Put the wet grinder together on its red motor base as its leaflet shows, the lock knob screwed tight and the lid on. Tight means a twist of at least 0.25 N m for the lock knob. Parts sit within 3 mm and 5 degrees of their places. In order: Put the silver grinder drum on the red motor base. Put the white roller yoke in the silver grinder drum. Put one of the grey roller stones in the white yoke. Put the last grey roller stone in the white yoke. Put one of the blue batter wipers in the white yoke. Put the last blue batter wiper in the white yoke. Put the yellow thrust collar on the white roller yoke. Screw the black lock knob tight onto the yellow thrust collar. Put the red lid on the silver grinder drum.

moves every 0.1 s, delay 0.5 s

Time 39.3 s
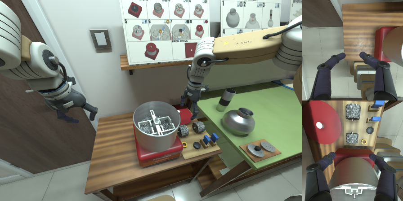C538 R550598349500600500525500403088t500447646i500552647e584510310 L437571314492597523596502527035t500526646i500474647e409487256 E486538

R501525499
R500511498
hold
R499498499
R499498499
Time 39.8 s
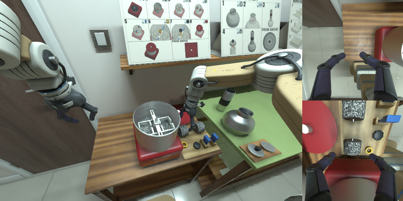C538 R553623350500600500524500403088t500447646i500552647e586527315 L437570314492597523596502527035t500526646i500474647e409487256 E486538

hold
hold
hold
R499498498
hold
R499498499
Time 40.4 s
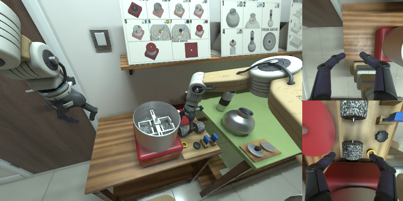C538 R553626350500600500524500403088t500447646i500552647e586529316 L437571314492597523596502527035t500526646i500474647e409487256 E486538

R499498499
hold
R499502498
R499508499
R499515499
R499519499e496518504
R499519499500499500500e496521503
R500516499e496516502
R500510499
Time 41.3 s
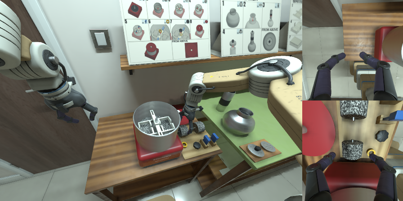C538 R552628350500600500524500403088t500447646i500552647e585530316 L437571314492597523596502527035t500526646i500474647e409487256 E486538

R500505498
hold
hold
hold
Rt500514500i500489500
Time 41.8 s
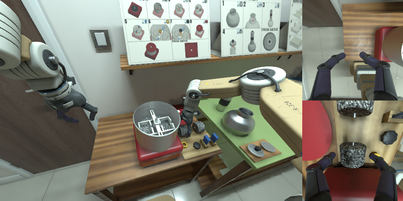C538 R552637350500600500525500403088t500447646i500552647e584537317 L437570314492597523596502527035t500526646i500474647e409487256 E486538

hold
Ri500489500
Rt500494500i500489500
Rt500502499i500487498
Rt500519496i500468492
R499498499t500534492i500453482
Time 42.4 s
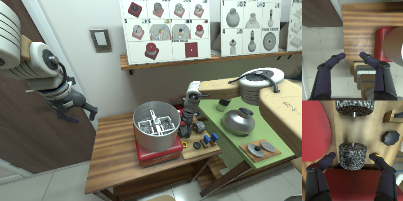C538 R552637350500600500525500403076t500454647i500547647e584538317 L437570314492597523596502527035t500526646i500474647e409487256 E486538

Rt500534492i500452481
Rt500539488i500447476
hold
hold
R499488499t500538489
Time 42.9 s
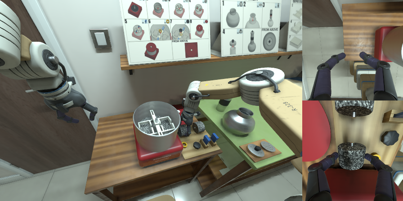C538 R552637350500600500525500403063t500457646i500537646e584538317 L437570314492597523596502527035t500526646i500474647e409487256 E486538

R499476499
R499461499
R500448498
R500440498
R499438499
R499438499e495464492
R499436498e492459489
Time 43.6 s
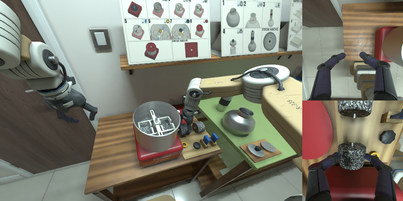C538 R552630350500600500525500403062t500458646i500537646e586533316 L437570314492597523596502527035t500526646i500474647e409487255 E486538

R499437498e488458487
R497437497e484459485
R491441496e477460484
R483443493e471461482
R469453488500499499500e465469485
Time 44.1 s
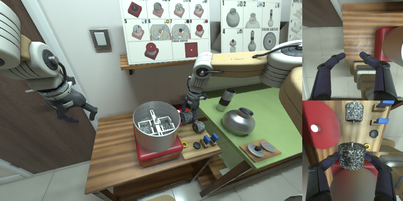C538 R552600350500600500525500403062t500458646i500537646e587515311 L437571314492597523596502527035t500526646i500474647e409487256 E486538

R458466483e463481490
R448479480e461487493
R445490480e461492494
R443496479e460497496
R444498479e459502497
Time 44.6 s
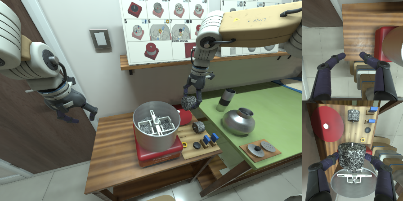C538 R546573348500600500525500403062t500458646i500537646e578496303 L437570314492597523596502527035t500526646i500474647e409487256 E486538

R444499478e457505496
R446501479e457508494
R449511480e459514497
R457523484e466519501
R472536489500499501500e479523509
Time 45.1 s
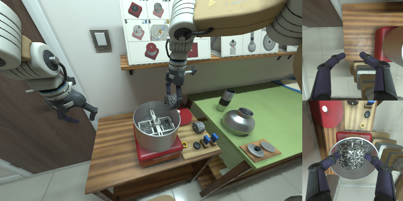C538 R518568338501600500526500403062t500458646i500537646e559492300 L437571314492597523596502527035t500526646i500474647e409487256 E486538

R488541494e493524515
R499537498e500521515
R502526499
R502512499
hold
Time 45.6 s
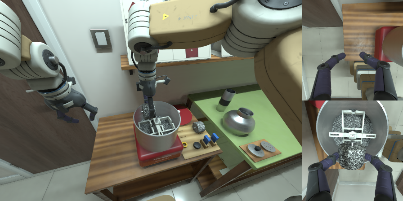C538 R495577330501600500526500403062t500458646i500537646e541498299 L437570314492597523596502527035t500526646i500474647e410487256 E486538

hold
hold
hold
R502498499
R503498499
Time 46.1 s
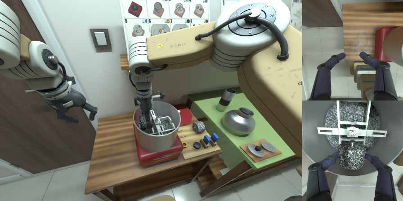C538 R494590330500600500526500404062t500458646i500537646e542505304 L437570314492597523596502527035t500526646i500474647e409487256 E486538

hold
R502497499
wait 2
R500502498500500499500
R499507498
R499512498
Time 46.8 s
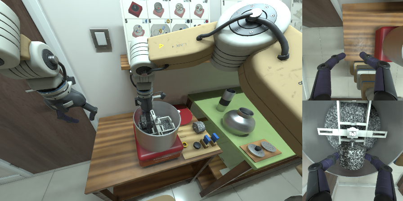C538 R494590330500600500526500404062t500458646i500537646e542505304 L437570314492597523596502527035t500526646i500474647e409487256 E486538

R500514499501500500500
R501516499
R501515499
R501512498
R501507498
R501502498
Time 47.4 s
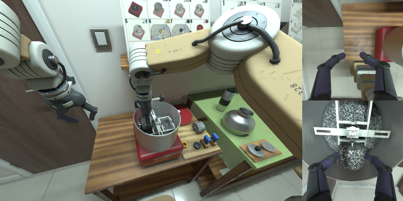C538 R494595330501600500527500404062t500458646i500537646e541508305 L437570314492597523596502527035t500526646i500474647e409487256 E486538

R501499499
hold
hold
R501498499t500520497i500470493
Rt500499500i500499500
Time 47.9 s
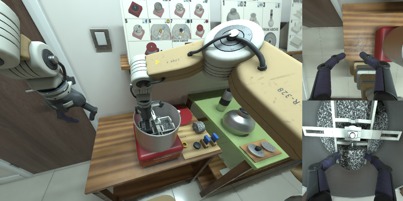C538 R494602329501600500527500404062t500458646i500537646e541512307 L437570314492597523596502527035t500526646i500474647e409487256 E486538

R501498499t500498500i500502500
Rt500496500i500504500
Rt500490500i500512500
Ri500513500
Rt500495500i500509500
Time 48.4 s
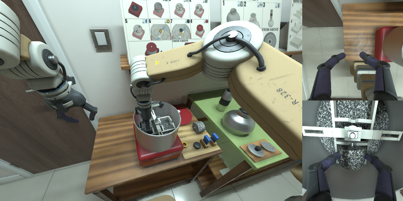C538 R494602330501600500527500404064t500458646i500538647e541512307 L437570314492597523596502527035t500526646i500474647e409487256 E486538

hold
hold
hold
hold
hold
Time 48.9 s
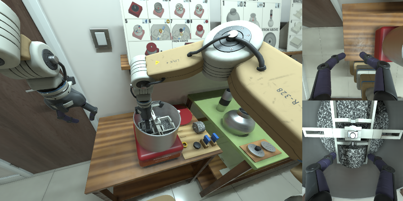C538 R494602330501600501527500404086t500448646i500550647e540512307 L437570314492597523596502527035t500526646i500474647e409487256 E486538

R501489499i500501500
R501478499
R501465499
R504458499
R515455503t500499500
R528457507
R542470512
R552485514499501500500
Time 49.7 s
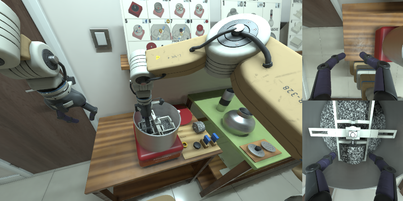C538 R494594330501600501527500404086t500448646i500552647e541507305 L437570314492597523596502527035t500526646i500474647e409487256 E486538

R556495516
R556498516e540495503
R557499516
R556499516
R556504516
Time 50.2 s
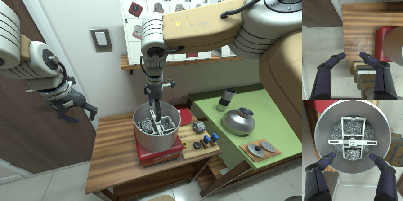C538 R509577335501600501526500403087t500447646i500552647e555497303 L437570314492597523596502527035t500526646i500474647e409487256 E486538

R553508515
R550516514500501500500
R548523514
R544531513e525524508
R539537511e523530510
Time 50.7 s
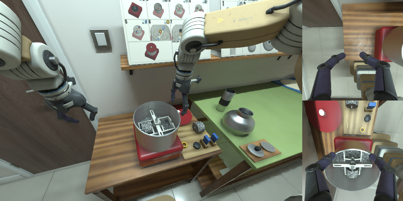C538 R538578344500600500526500403087t500447646i500552647e575496304 L437571314492597523596502527035t500526646i500474647e409487256 E486538

R537542510e522534510
R534543510e519535509
R532543509e516535508
R532544509e514537507
R530543508501501500500e510536506
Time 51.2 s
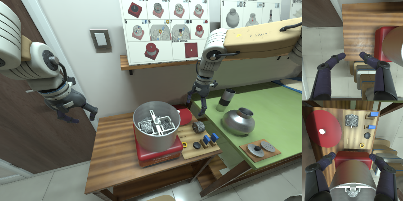C538 R561592351500600499525499403087t500447646i500552647e590506306 L437571314492597523596502527035t500526646i500474647e409487256 E486538

R525540507e507535505
R515533504e504528504
R505524501e499522504
R499512499e498514503
hold
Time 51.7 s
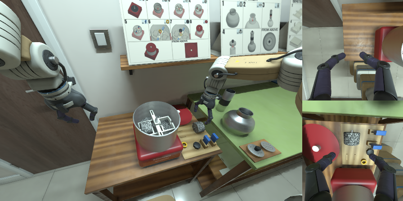C538 R578615356500600499525499403087t500447646i500552647e598524310 L437570314492597523596502527035t500526646i500474647e409487256 E486538

R499499498
hold
hold
hold
hold
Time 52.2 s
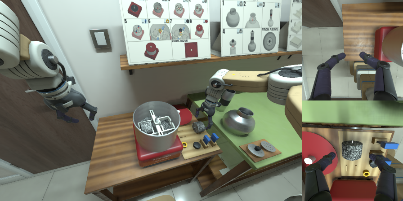C538 R582626358500600500524500403087t500447646i500552647e600534311 L437571314492597523596502527035t500526646i500474647e408487256 E486538

R497497498
hold
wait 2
R499505499
R499512499
R499517499
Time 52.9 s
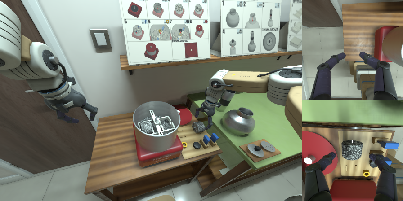C538 R582626357500600500524500403087t500447646i500552647e600533311 L437571314492597523596502527035t500526646i500474647e409487256 E486538

R499518499
R499516499
R498513499501499499500
R498507499
R499502498
hold
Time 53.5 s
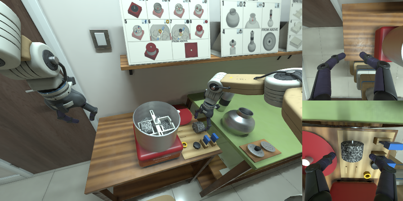C538 R581632358500600500524500403087t500447646i500552647e598537312 L437571314492597523596502527035t500526646i500474647e409487256 E486538

hold
Rt500507500i500495500
Rt500513500i500489500
Ri500488500
Rt500507500i500488500
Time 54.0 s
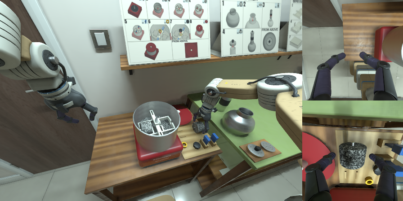C538 R581637358501600500525500403087t500447646i500552647e597540313 L437571314492597523596502527035t500526646i500474647e409487256 E486538

Rt500493500i500499500
Rt500507500i500481497
Rt500523496i500463489
Rt500535492i500451480
Rt500533491
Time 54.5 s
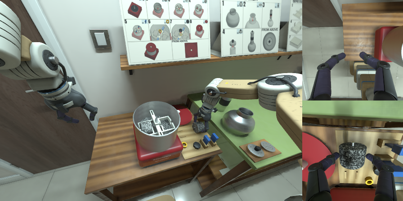C538 R581637358501600500525500403066t500458646i500541647e597540313 L437571314492597523596502527035t500526646i500474647e409487256 E486538

Rt500539488i500448476
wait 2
R499488499i500447476
R498477498
R492463497
R485453494
R479447492
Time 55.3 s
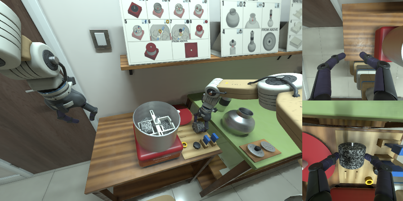C538 R581637358501600500525500403061t500459646i500537646e597540313 L437571314492597523596502527035t500526646i500474647e409487256 E486538

R475445490e491470499
R473445490e487465498
R473445490e483462497
R473444490499499500500e480461495
R473445490e477461493
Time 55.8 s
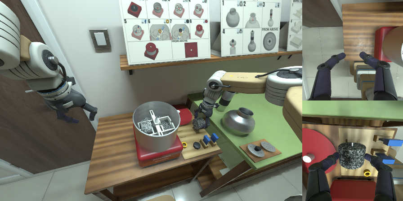C538 R577622357501600501525501403061t500459646i500537646e599530311 L437570314492597523596502527035t500526646i500474647e408487256 E486538

R473445490e474460490
R472445490500499500500e472461488
R470449488e469464487
R466452487e465467486
R458463485e463474488
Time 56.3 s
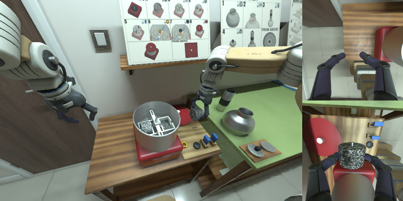C538 R565596352501600501526500403061t500459646i500537646e593511308 L437571314492597523596502527035t500526646i500474647e409487256 E486538

R451475482500499500500e463484493
R446488480e464494498
R447497480e465499501
R453511482
R463524485500499500500
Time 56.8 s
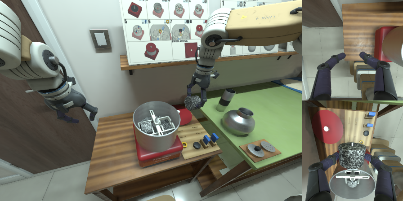C538 R549571347501600501526501404061t500459646i500537646e578493301 L437571314492597523596502527035t500526646i500474647e409487256 E486538

R479537491
R492542496
R501536499
R502525498
R501511498500500501500
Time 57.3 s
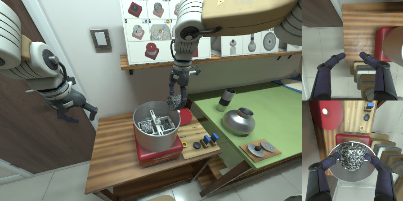C538 R524571339501600501527500404061t500459646i500537646e564494302 L437571314492597523596502527035t500526646i500474647e409487256 E486538

hold
hold
hold
hold
hold
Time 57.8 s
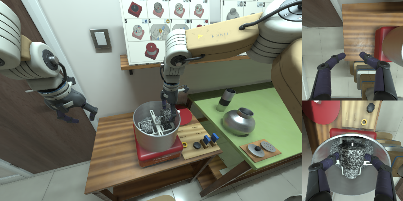C538 R520589337501600500528500404061t500459646i500537646e564502308 L437570314492597523596502527035t500526646i500474647e409487256 E486538

R501498499
hold
hold
R501497498
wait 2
R500502498
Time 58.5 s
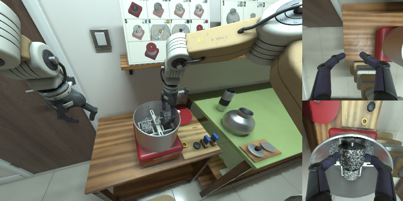C538 R521589337501600500528500404061t500459646i500537646e565503308 L437571314492597523596502527035t500526646i500474647e409487256 E486538

R499507498501499500500
R499513498
R500515499
R500516498
R500516498
R500512499
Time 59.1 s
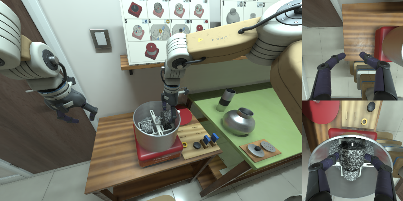C538 R521591337501600500528500404061t500459646i500537646e565504309 L437570314492597523596502527035t500526646i500474647e409487256 E486538

R501507499
R500502499
hold
hold
hold
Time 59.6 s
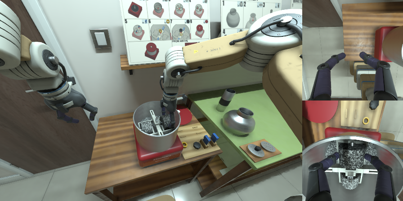C538 R521600337501600501529501404061t500459646i500537646e565509312 L437571314492597523596502527035t500526646i500474647e409487256 E486538

R501499498t500520497i500471493
Rt500501500i500499500
Rt500498500i500502500
Rt500496500i500504500
R500498499t500490500i500512500
Rt500489500i500513500
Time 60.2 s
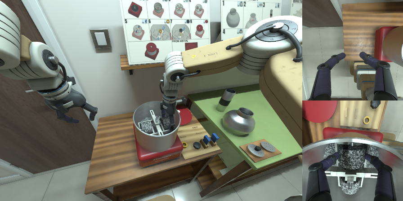C538 R521602337501600501529501404061t500459646i500537646e565510312 L437570314492597523596502527035t500526646i500474647e409487256 E486538

Rt500494500i500510500
Rt500499500i500504500
hold
Rt500501500
hold
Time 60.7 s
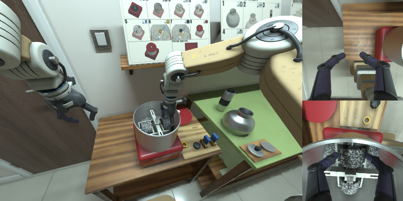C538 R521602337501600501529501404077t500451646i500545647e565510312 L437571314492597523596502527035t500526646i500474647e409487256 E486538

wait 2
R501489499t500506500i500494500
R501477499t500512500i500488500
R501464498500496500500i500488500
R503456498500491499500t500507500i500488500
R514454496500482499500t500504500i500488500
R528457494499473500500t500508500i500488500
